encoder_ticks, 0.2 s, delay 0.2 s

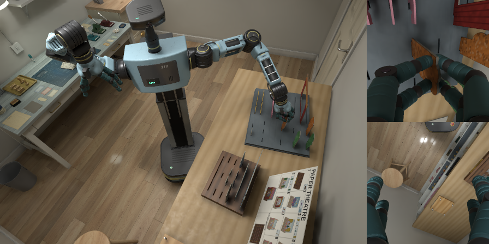R joints -21 146 64 81 -37 115 136, 367 -184 630, 0 0 -100, 0 100 0, 112, tips 19 -66 131, 19 66 131, -19 66 131, -19 -66 131. L joints 90 113 -116 99 -115 53 64, 277 663 126, 14 33 -93, 37 86 36, 0, tips 19 13 131, 19 -1 127, -19 -1 127, -19 14 131. Torso joints 832. Base. Camera 998 146 1162, -61 -5 -79, 8 99 -13
1809,3714,2774,2972,1625,3354,3597,112,19,-66,131,19,66,131,-19,66,131,-19,-66,131,3069,3334,727,3169,737,2649,2782,0,19,13,131,19,-1,127,-19,-1,127,-19,14,131,832,0,0,2048

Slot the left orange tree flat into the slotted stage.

1809,3716,2775,2965,1625,3358,3595,112,19,-66,131,19,66,131,-19,66,131,-19,-66,131,3077,3363,777,3198,747,2703,2756,0,19,8,129,19,3,125,-19,3,125,-19,10,130,830,0,0,2048
